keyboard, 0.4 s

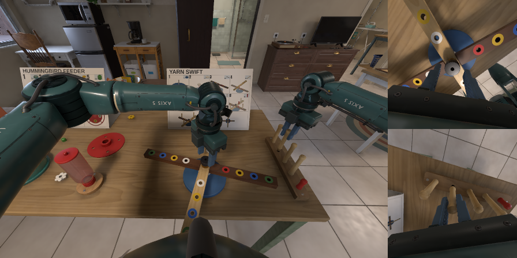R 361 379 420, 0 100 1, 47 1 -88, 17. L 39 371 306, 0 100 0, 52 0 -85, 48. Base. Camera 1353, 0 64 77, 100 0 0

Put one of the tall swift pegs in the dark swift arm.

R> a55 r59 s8 x17 L> a81 r24 s24 q13
